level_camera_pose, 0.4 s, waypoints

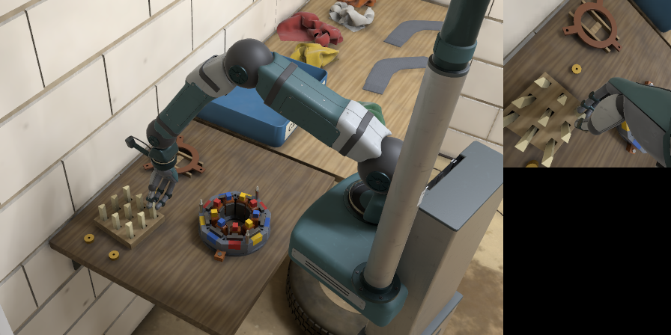R -207 1142 1061, -36 80 -48, 48 60 64, 10, tips 15 29 125, 24 53 126, 6 55 126. Base. Camera 1214, 3 68 73, 100 -5 0
R448785515464580452548560564010t500500500i500500500m500500500 B500500500

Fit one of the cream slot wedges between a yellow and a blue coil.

R448785515464580452548560564000t500507499i499497499m500498499
